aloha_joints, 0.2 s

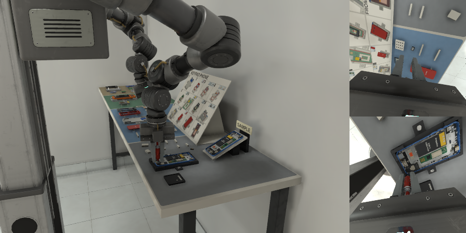R joints 68 -11 -124 102 -65 -27 -59, 277 12 42, 0 0 -100, 99 -14 0, 15. L joints 75 58 -123 136 -54 -57 -114, 338 348 133, 35 5 -94, -94 1 -35, 22. Torso joints 936. Base. Camera 106 -773 430, 27 92 -29, 96 -28 0
[1.312, 1.008, -2.140, 2.381, -0.951, -0.997, -1.986, 0.20, 1.193, -0.190, -2.157, 1.775, -1.139, -0.469, -1.024, 0.13, 0.936, 0.000, 0.000, 0.000]

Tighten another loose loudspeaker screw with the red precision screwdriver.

[1.313, 1.007, -2.140, 2.381, -0.952, -0.997, -1.985, 0.20, 1.198, -0.194, -2.166, 1.775, -1.128, -0.465, -1.094, 0.00, 0.936, 0.000, 0.000, 0.000]
